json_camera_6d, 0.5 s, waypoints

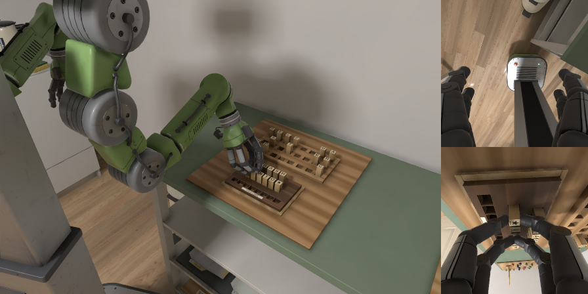R 95 62 943, 42 86 29, 63 -51 59, 12, tips 19 -14 146, 18 15 146, -18 5 147, -18 -6 146. L -454 -137 1013, 2 81 58, 97 13 -21, 126, tips 18 74 147, 18 -74 147, -18 -74 147, -18 74 147. Base. Camera 665, -2 -81 -58
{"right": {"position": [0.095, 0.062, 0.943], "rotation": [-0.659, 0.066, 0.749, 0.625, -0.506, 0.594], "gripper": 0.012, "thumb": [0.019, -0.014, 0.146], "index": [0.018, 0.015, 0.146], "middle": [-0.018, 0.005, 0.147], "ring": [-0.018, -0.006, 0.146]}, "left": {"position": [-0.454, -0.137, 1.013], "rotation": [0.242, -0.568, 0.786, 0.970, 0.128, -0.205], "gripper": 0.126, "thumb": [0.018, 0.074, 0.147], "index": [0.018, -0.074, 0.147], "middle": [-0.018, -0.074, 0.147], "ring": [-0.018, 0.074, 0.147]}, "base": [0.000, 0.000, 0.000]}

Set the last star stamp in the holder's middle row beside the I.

{"right": {"position": [0.094, 0.062, 0.941], "rotation": [-0.659, 0.066, 0.749, 0.625, -0.506, 0.594], "gripper": 0.018, "thumb": [0.019, -0.017, 0.146], "index": [0.018, 0.018, 0.146], "middle": [-0.018, 0.009, 0.147], "ring": [-0.018, -0.010, 0.147]}, "left": {"position": [-0.454, -0.137, 1.012], "rotation": [0.242, -0.569, 0.786, 0.970, 0.128, -0.205], "gripper": 0.126, "thumb": [0.018, 0.074, 0.147], "index": [0.018, -0.074, 0.147], "middle": [-0.018, -0.074, 0.147], "ring": [-0.018, 0.074, 0.147]}, "base": [0.000, 0.000, 0.000]}
